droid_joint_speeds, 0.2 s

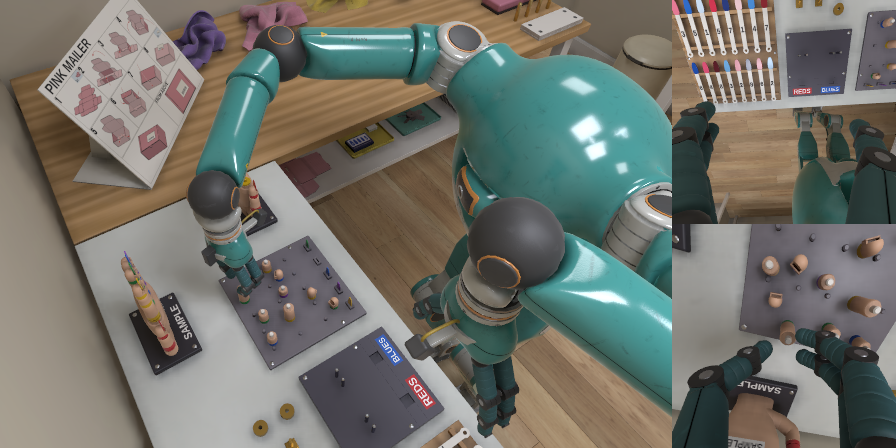R joints 116 48 -89 78 -79 81 120, 583 -113 74, -1 -2 -100, -41 91 -1, 22, tips 0 -20 146, 12 19 147, -12 19 147. L joints 127 87 -67 112 -61 107 -30, 411 254 302, 0 0 -100, 0 -100 0, 126, tips 0 75 145, 12 -74 147, -12 -74 147. Torso joints 400. Base. Camera 641 397 851, -28 -55 -79, -90 44 1

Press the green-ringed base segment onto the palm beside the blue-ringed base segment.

[0.00, 0.00, 0.00, 0.01, 0.00, -0.01, 0.00, 0.82, 0.000, 0.000, 0.000, 0.000, 0.000, 0.000, 0.000, 0.000, 0.000, 0.00, 0.00, 0.00, 0.00, 0.00, 0.00, 0.00, 0.00, 0.000, 0.000, 0.000, 0.000, 0.000, 0.000, 0.000, 0.000, 0.000, 0.000, 0.000, 0.000, 0.00]
